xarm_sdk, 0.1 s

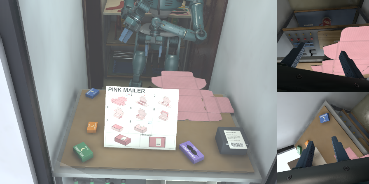R 659 -124 1119, 39 -43 -81, -81 25 -52, 41. L 403 17 918, 43 4 -90, 9 99 9, 80. Base. Camera 2060 206 1769, -81 -13 -57, -19 98 4
right.set_servo_cartesian([659.2, -124.1, 1118.7, -147.2, -14.5, -116.4])
right.set_gripper_position(314)
left.set_servo_cartesian([402.9, 17.4, 918.4, 174.3, 25.1, 172.4])
left.set_gripper_position(618)
base.move(0.0, 0.0, 0.0)

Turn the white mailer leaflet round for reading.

right.set_servo_cartesian([661.0, -124.8, 1117.1, -147.4, -14.6, -116.4])
left.set_servo_cartesian([404.5, 16.9, 917.5, 174.3, 25.0, 172.4])
base.move(25.7, -9.9, 2.5)
